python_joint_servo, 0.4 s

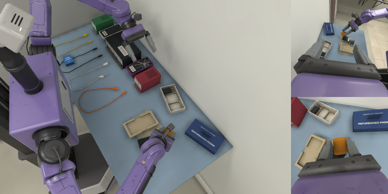R joints 68 81 104 124 70 45 -10, 517 -223 98, 54 48 -69, 66 -75 0, 46. L joints 164 31 19 111 46 -49 102, 500 76 320, 22 -84 -50, -97 -26 1, 94. Torso joints 680. Base. Camera 300 -546 1023, 17 50 -85, 95 -31 0
right.servo_j([1.183, 1.418, 1.811, 2.167, 1.215, 0.785, -0.170])
right.gripper.move(0.046)
left.servo_j([2.865, 0.540, 0.328, 1.935, 0.801, -0.855, 1.776])
left.gripper.move(0.094)
torso.move(0.680)
base.move(0.000, 0.000, 0.000)

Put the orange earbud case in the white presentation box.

right.servo_j([1.201, 1.060, 1.809, 2.144, 0.478, 1.152, 0.535])
right.gripper.move(0.041)
left.servo_j([2.864, 0.541, 0.327, 1.936, 0.801, -0.855, 1.774])
